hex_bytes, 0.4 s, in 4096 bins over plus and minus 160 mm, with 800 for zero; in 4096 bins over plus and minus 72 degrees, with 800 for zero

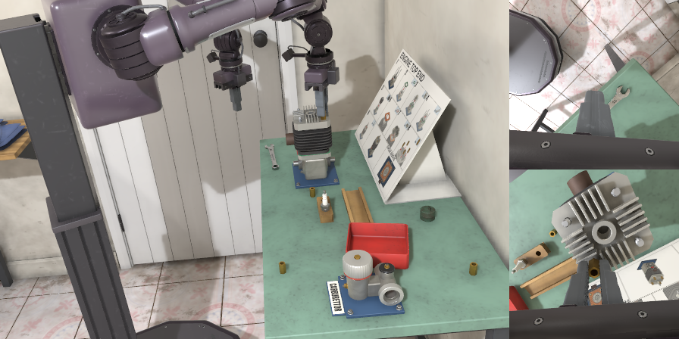R 114 549 1328, 0 100 0, 42 0 91, 12. L -123 605 1561, 0 100 0, 78 0 63, 0. Base. Camera 755, -5 47 88, 99 11 0

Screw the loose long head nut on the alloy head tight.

8038038037FB802D75FFF800800800800800800FF1800800800
